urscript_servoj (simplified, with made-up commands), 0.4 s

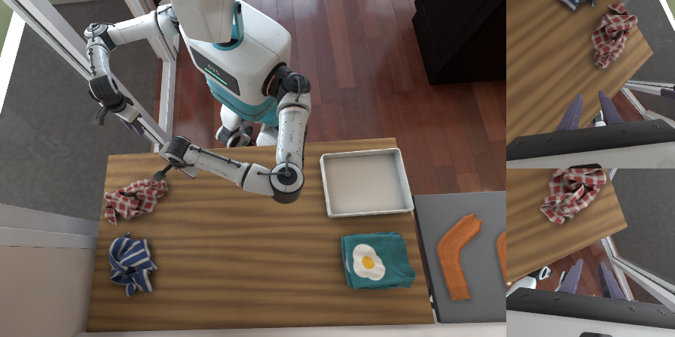R joints 83 43 -69 111 84 -107 55, 445 -198 972, 10 -6 -99, 17 -98 7, 40. L joints 104 37 -97 110 99 -71 81, 444 65 971, 12 -26 -96, 13 -95 28, 40. Torso joints 339. Base. Camera 454 498 1899, -18 -25 -95, -65 75 -7
right: servoj([1.4533, 0.7512, -1.2106, 1.9315, 1.4713, -1.8748, 0.9569])
right: rq_move(176)
left: servoj([1.8191, 0.6468, -1.6855, 1.9242, 1.7277, -1.2470, 1.4221])
left: rq_move(175)
set_torso([0.339])
set_base([0.000, 0.000, 0.0000])

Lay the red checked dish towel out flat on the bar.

right: servoj([1.4532, 0.7531, -1.2100, 1.9354, 1.4704, -1.8737, 0.9585])
left: servoj([1.8199, 0.6468, -1.6855, 1.9254, 1.7278, -1.2485, 1.4229])
set_base([0.027, 0.003, 0.2292])
